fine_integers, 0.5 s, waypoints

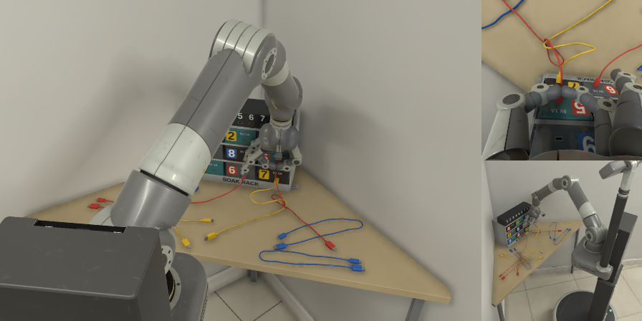R 698 -210 122, 15 4 -99, 1 100 5, 0, tips 0 -11 161, 30 95 176, 0 7 163, -30 95 176. Base. Camera -420 -238 955, 80 10 -59, 12 -99 -1
69828,-20951,12184,260,29875,679,0,0,-1109,16067,3034,9459,17598,0,701,16271,-3034,9500,17644,0,0,0

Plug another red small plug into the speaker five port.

71160,-20934,12750,186,29677,643,27,0,1491,13967,3034,9509,17597,0,-2917,12949,-3034,9450,17640,-49,0,-6
